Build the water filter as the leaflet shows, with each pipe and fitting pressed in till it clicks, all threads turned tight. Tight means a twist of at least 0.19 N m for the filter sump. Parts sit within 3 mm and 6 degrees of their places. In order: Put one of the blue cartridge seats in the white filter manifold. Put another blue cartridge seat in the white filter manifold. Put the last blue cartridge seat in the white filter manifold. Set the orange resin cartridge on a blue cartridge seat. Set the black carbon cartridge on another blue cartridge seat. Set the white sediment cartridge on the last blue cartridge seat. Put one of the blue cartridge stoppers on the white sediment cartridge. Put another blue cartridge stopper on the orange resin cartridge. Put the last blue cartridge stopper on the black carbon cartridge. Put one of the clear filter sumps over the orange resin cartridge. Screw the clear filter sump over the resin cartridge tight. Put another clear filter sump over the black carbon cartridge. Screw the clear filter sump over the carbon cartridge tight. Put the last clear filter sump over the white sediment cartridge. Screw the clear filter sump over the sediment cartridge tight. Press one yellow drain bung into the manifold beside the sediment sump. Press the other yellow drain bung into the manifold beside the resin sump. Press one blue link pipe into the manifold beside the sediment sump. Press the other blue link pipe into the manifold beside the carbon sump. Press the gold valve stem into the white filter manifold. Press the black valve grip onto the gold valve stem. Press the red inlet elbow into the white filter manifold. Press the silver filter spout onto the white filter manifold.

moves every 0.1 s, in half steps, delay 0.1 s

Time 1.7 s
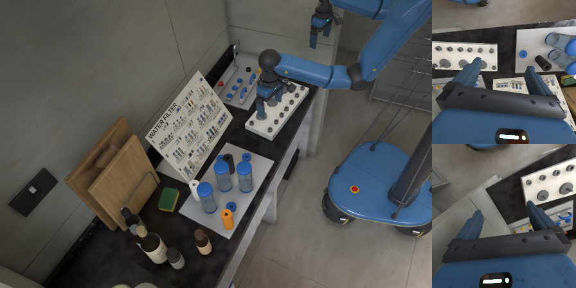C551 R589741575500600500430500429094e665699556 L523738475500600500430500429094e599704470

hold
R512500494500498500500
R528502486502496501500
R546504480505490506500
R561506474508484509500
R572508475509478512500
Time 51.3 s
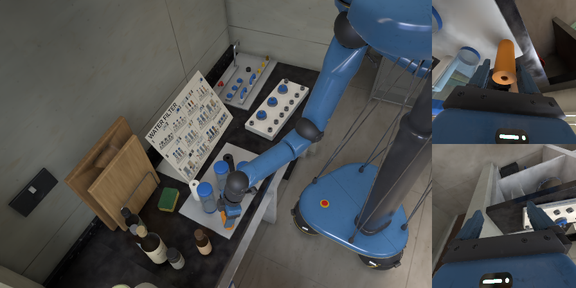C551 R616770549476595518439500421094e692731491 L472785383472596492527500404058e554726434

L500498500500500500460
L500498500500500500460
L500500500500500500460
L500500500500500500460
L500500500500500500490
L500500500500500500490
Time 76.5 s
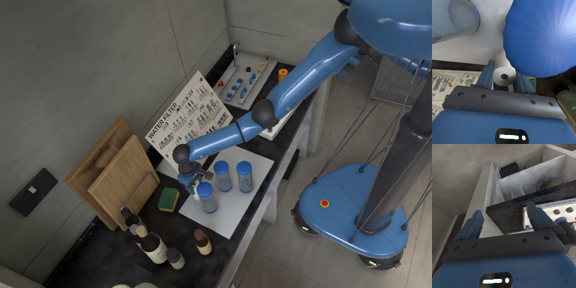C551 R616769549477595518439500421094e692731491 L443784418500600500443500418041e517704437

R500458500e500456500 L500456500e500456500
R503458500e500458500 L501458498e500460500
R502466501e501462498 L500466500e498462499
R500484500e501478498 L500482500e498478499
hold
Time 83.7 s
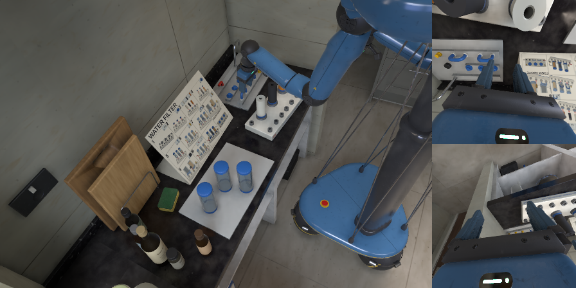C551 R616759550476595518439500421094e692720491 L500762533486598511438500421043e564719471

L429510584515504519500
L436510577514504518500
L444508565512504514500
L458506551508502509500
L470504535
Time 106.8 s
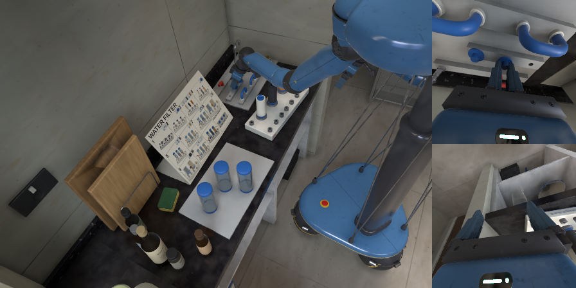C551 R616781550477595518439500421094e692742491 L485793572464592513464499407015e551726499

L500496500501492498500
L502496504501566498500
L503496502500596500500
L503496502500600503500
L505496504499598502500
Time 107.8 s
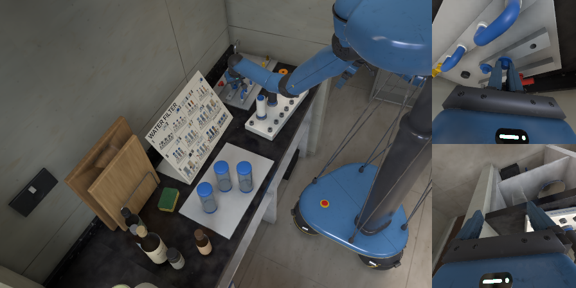C551 R616781550476595518439500421094e692742491 L486793573493592538402501481015e544727493

L504496498502572501500
L503496500500530500500
hold
hold
L497496500502458501500
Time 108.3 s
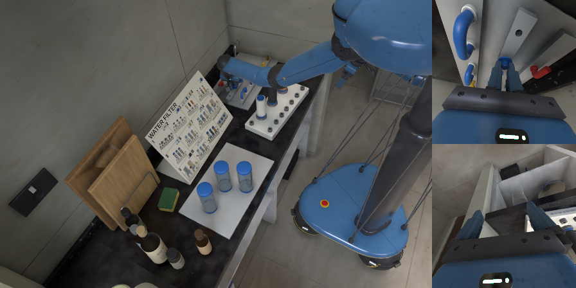C551 R616781550477595518439500421094e692742491 L487792573513592537405501531015e536719498

L496496499500414500500
L497496498500398500500
L497496498500400500500
L496496499500402500500
L495500496500402500500
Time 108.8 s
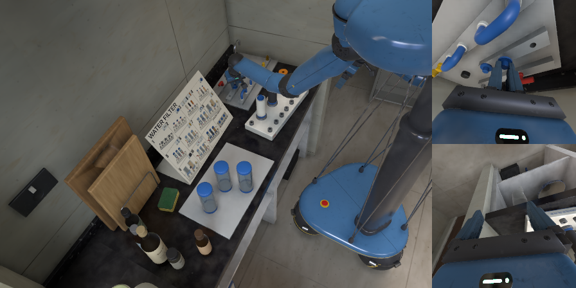C551 R616781550476595518439500421094e692742491 L486792573485592536407500463015e547728493

L495500496500402500500
L496500495500400500500
L498498493500398500500
L501498493500400500500
L500498497500454500500
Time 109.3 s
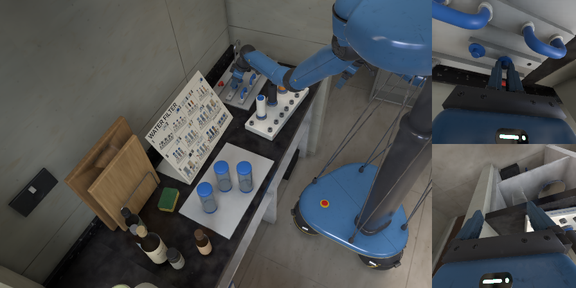C551 R616781550477595518439500421094e692742491 L485792572462592510475500403015e550725500

L500498503500530500500
L502500501501574498500
L502498501501586498500
L502496504500586500500
L504496505502584501500
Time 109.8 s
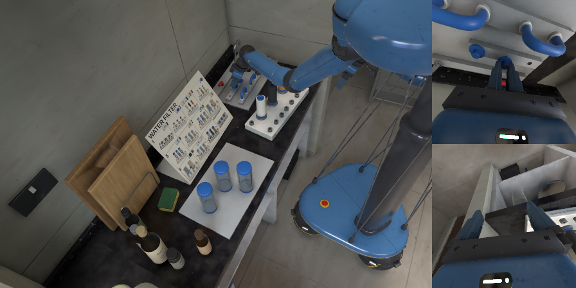C551 R616781549476595518439500421094e692742491 L485791572466592517454500411015e551728497

L502498504502560501500
L499498502500526500500
L500498500
hold
hold
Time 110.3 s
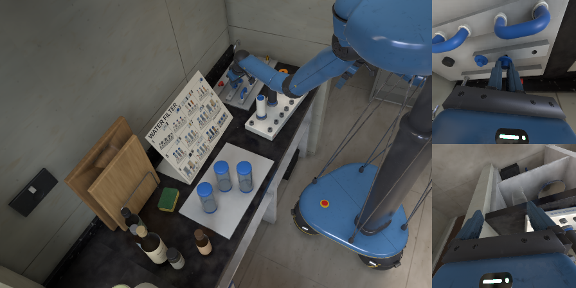C551 R616781550476595518439500421094e692742491 L485791573476592531421500439015e549729493

hold
L500490500
L501480498
L511472496
L523466493500502500500
L541460489
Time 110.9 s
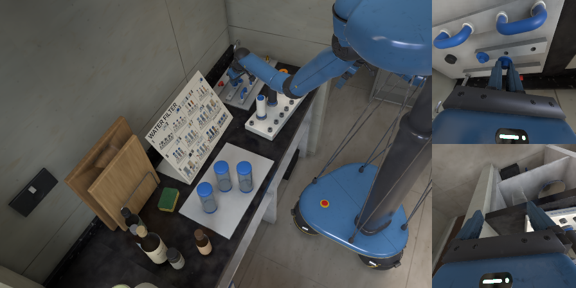C551 R616781550477595518439500421094e692742491 L486787573476592531421500438015e550730492

L557454486500504500500
L572450482500504500500
L582448480500504500500
L584446479500506500500
L586446478498506499500
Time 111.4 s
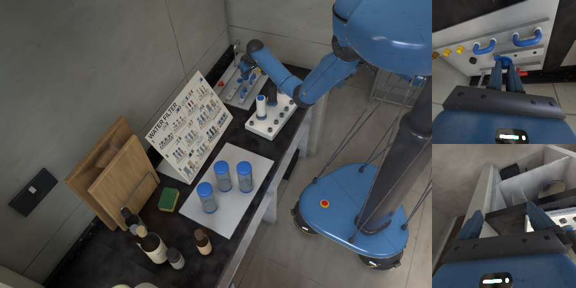C551 R616781550476595518439500421094e692742491 L503774568477592532419500441015e560736485

L586446478498506499500
L586448478
L588450477500504500500
L588452477498506499500
L583462478498506499500
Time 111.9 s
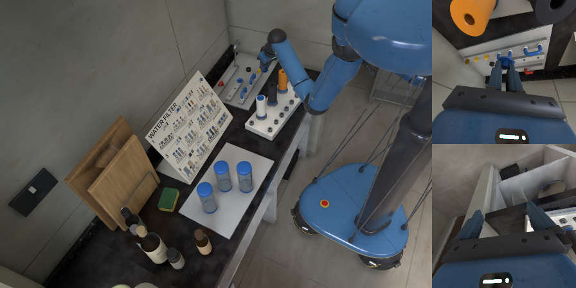C551 R616781550477595518439500421094e692742491 L524761563478592533417500444015e570740477

L573474481
L559492485498504499500
L543506490
L524512496
L508510499
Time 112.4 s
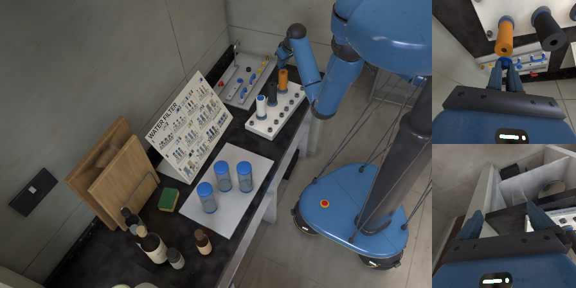C551 R616781549476595518439500421094e692742491 L544754557480592533414499448015e576742472

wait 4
L500500500
hold
hold
L498504499
L498510499
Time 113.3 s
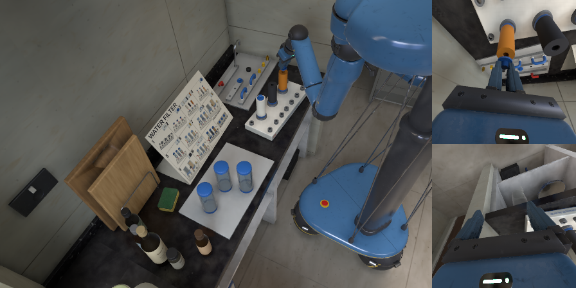C551 R616781549476595518439500421094e692742491 L545756557480592533414500448015e576742472

L500516500
L500518500
L500518500
L500516500
L500510500
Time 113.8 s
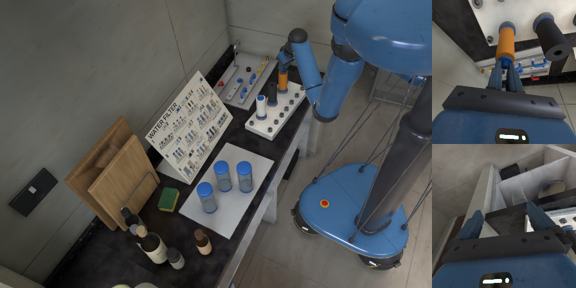C551 R616781549476595518439500421094e692742491 L545760557480592533414500448015e577743469

hold
L500502500500500500500
hold
L500502500500500500513
hold
hold
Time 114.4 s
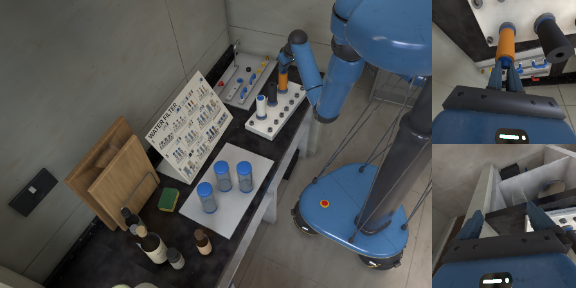C551 R616781549476595518439500421094e692742491 L545761557480592533414500448016e577743469

hold
hold
hold
L500486500
L497472500
L489472511
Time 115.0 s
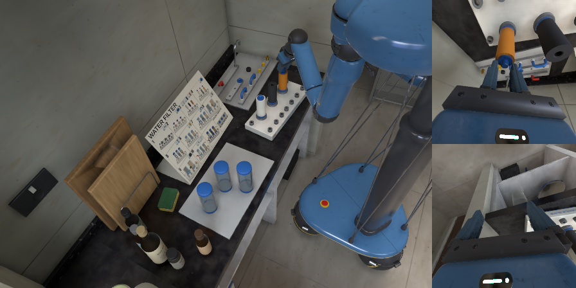C551 R616781549476595518439500421094e692742491 L545759557480592533414500448028e577743469

L476482524
L459500534
L444516540500498500503
L433532541
L425540541
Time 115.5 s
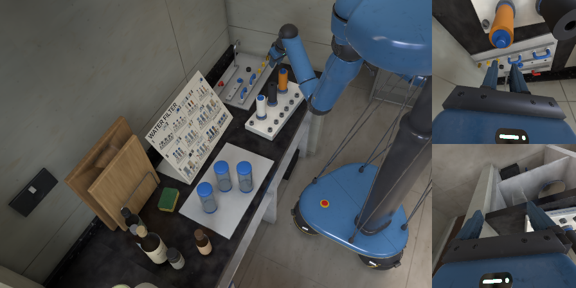C551 R616781550476595518439500421094e692742491 L535759565480592533415500448028e572741478

L424546540
L424548540
L422548538502498501500
L422548538
L423548537
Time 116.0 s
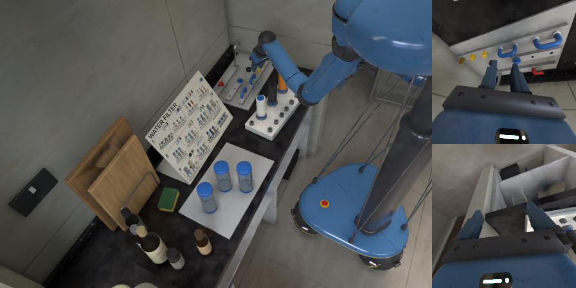C551 R616781549476595518439500421094e692742491 L514772576479592533415500447031e564736487

L425548535
L431546530
L442540526500498500500
L458536521
L472532514
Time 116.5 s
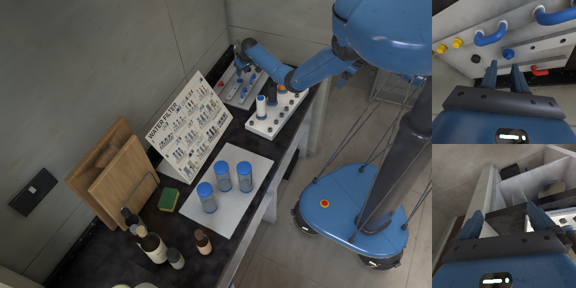C551 R616781550476595518439500421094e692742491 L497784584480592532415500447031e552727498

L485522506502500501500
L496508502
hold
hold
L500500500
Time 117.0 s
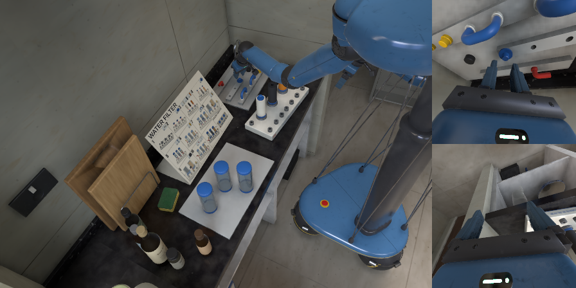C551 R616781549476595518439500421094e692742491 L493788586479592533416500446031e549724501

hold
L500502500
L499510502
L499516502
L500520500
L500520500
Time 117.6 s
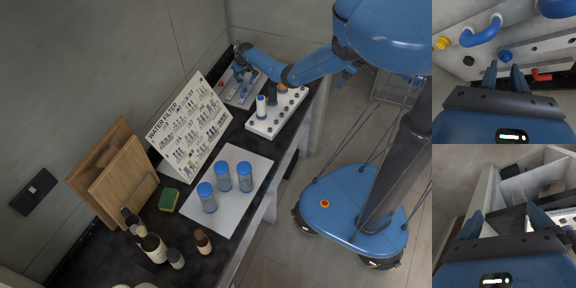C551 R616781550476595518439500421094e692742491 L492790587479592533416500446031e549724502

L500516500
L499512502
hold
hold
L501500498500500500469
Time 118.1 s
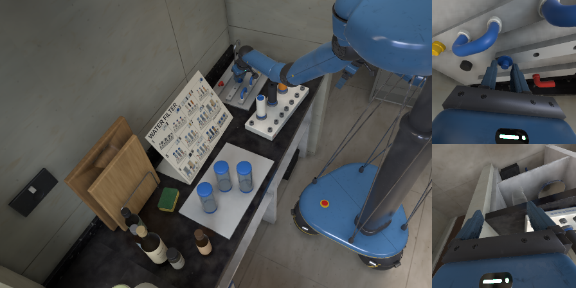C551 R616781550476595518439500421094e692742491 L492795587479592533416500446031e548723503

hold
hold
hold
hold
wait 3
L498498499500460500500
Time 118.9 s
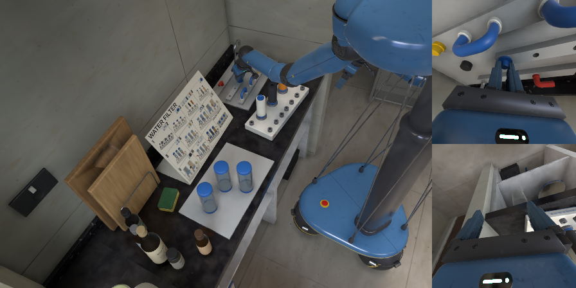C551 R616781550476595518439500421094e692742491 L492795587479592533416500446015e548723503

L497496498500420500500
L498496496500408500500
L500496497500408500500
L501494498500454500500
L502494504501530498500
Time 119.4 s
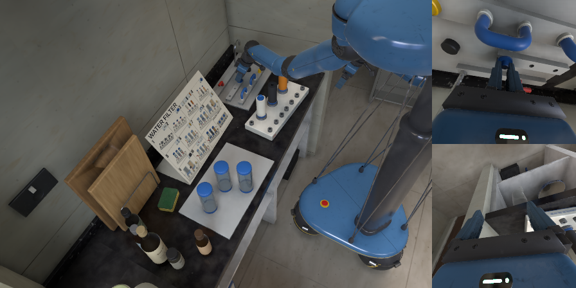C551 R616781549477595518439500421094e692742491 L491795586465592517456500410015e550717511

L504494505501578498500
L504494505502592501500
L505494504502594501500
L505494504499594502500
L505494504499594502500
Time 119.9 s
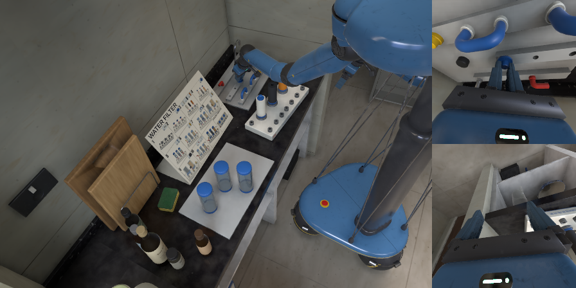C551 R616781549477595518439500421094e692742491 L492794586476592530423501436015e548723503

L504494501502594501500
L504494501502590501500
L500494500500530503500
L496494499499456502500
L498494499500416500500
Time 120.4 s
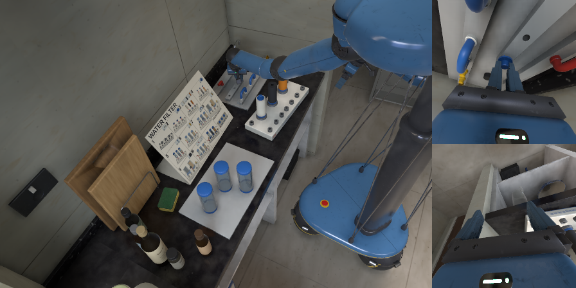C551 R616781550477595518439500421094e692742491 L493794587504592539400500509015e540716505

L497494498500406500500
L497494498500406500500
L495494496500406500500
L495494496500404500500
L498494496500406500500
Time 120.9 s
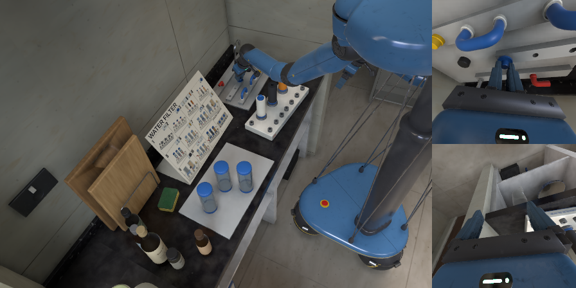C551 R616781549477595518439500421094e692742491 L492794586474592528427500432015e549723504

L500494497502418501500
L502494501502484501500
L504494505501556498500
L505496504501588498500
L505494504502594501500
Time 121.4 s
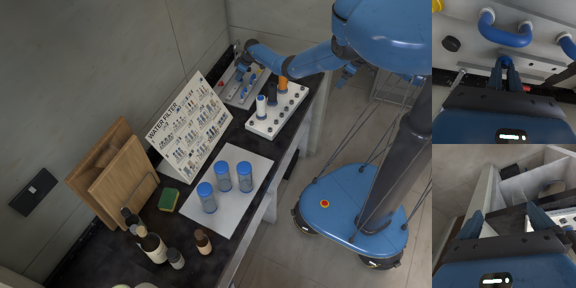C551 R616781550476595518439500421094e692742491 L491793586465592516458499409015e550720507

L506494502500594503500
L506494502499594502500
L506494502499594502500
L504496501500596500500
L503494500502568501500
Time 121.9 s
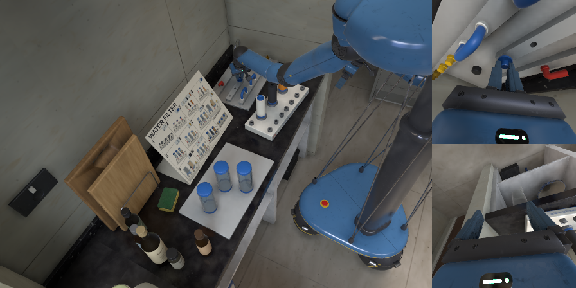C551 R616781550476595518439500421094e692742491 L493793587494592538401500483015e544721502

L498494499500492503500
L497496498499428502500
L497494498500406500500
L498494496500404500500
L497494498500406500500
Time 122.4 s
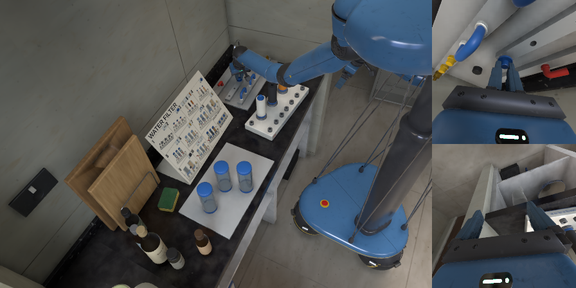C551 R616781550477595518439500421094e692742491 L493792587488592537405500468015e546722502

L495496496501406498500
L497496498501404498500
L498500493500404500500
L498498499499460502500
L502498501499540502500
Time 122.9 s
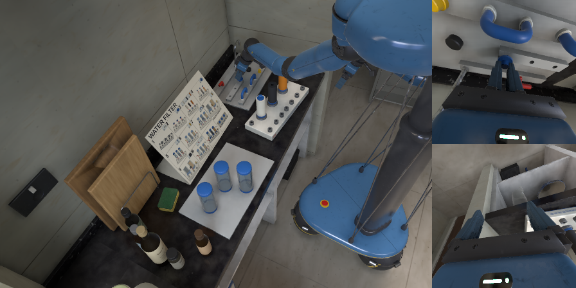C551 R616781549476595518439500421094e692742491 L492792586464592514466501406015e550718510

L503498502500586500500
L503496500501594498500
L503494502503576500500
L503498502502540501500
hold
